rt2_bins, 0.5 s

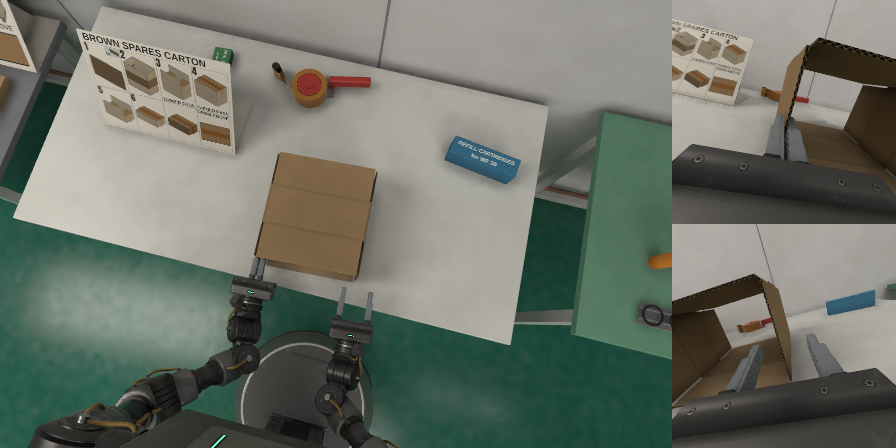R 425 -85 89, 99 7 9, 7 -100 -5, 61. L 469 193 93, 99 4 10, 4 -100 0, 3. Base. Camera 345 -49 1271, 21 5 -98, 24 -97 0

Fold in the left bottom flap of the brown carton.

0 128 131 128 127 126 127 115 128 128 128 128 128 128 252 128 128 128
